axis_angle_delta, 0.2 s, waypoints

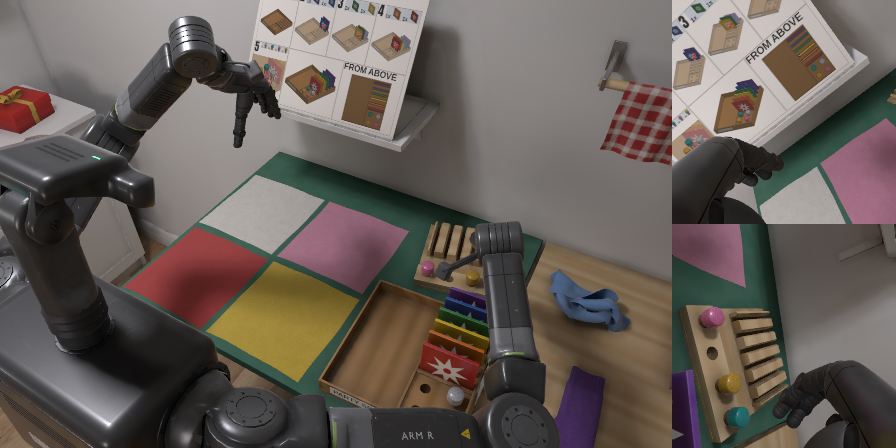R 620 -360 176, 29 -33 -90, 75 66 0, 45, tips 15 17 125, 23 77 126, 6 77 125, -10 40 66, -22 39 59. L 514 116 423, 0 0 -100, -100 0 0, 96, tips 15 12 123, 21 -106 124, 4 -106 125, -13 -107 122, -28 -104 102. Base. Camera -153 -475 956, 63 40 -67, 51 -86 -3

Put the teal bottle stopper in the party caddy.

right position: 3.1 0.3 -0.3; rotation: -0.02 -0.04 -1.00 9.3; gripper: 4.5; thumb: 0.0 0.0 0.0; index: 0.0 0.0 0.0; little: 0.0 0.0 0.0
left position: 0.0 0.0 0.0
base: 0.0 0.0 0.0
